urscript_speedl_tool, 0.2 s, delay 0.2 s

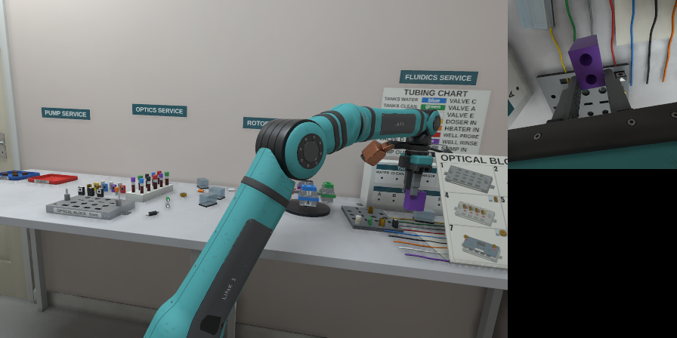R 535 184 818, 0 100 0, -8 0 -100, 32. Base. Camera 312, 1 17 99, 100 -5 0

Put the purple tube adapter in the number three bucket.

speedl(in_tool([-0.235, -0.127, -0.097, -0.01, 0.00, 0.08]), a=5)
rq_move(193)
set_base([0.000, 0.000, 0.00])
